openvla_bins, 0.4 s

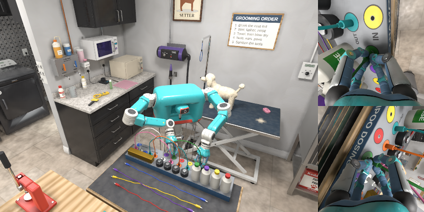R 102 340 1333, 15 96 -23, -58 -11 -81, 6, tips 0 -5 122, 16 0 122, 0 14 122, -5 0 123. L 272 392 1238, -21 97 16, -14 -19 97, 3, tips 0 4 121, 16 0 121, 0 -12 121, -4 0 123. Base. Camera 1923, -1 -88 -48

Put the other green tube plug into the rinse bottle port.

128 132 131 128 128 128 0 128 128 128 128 128 128 128 128 128 128 128 128 128 127 128 128 128 128 0 128 128 128 128 128 128 128 128 128 128 128 128 128 128 128
